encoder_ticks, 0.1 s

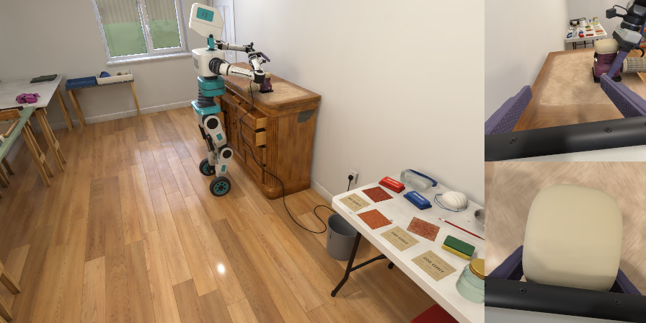R joints 74 40 -71 120 -117 97 73, 467 -143 977, 37 1 -93, 1 -100 -1, 98. L joints 103 48 -115 69 -1 61 -93, 594 150 1124, 16 -94 -31, -99 -17 -1, 128. Torso joints 386. Base. Camera -571 -2288 1669, 30 80 -52, 93 -37 -4
2890,2504,1243,3416,714,3157,2876,98,3225,2597,738,2829,2036,2745,993,128,386,0,0,2048

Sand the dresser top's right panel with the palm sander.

2878,2496,1230,3364,710,3133,2838,88,3222,2590,738,2818,2038,2748,994,128,385,0,0,2048
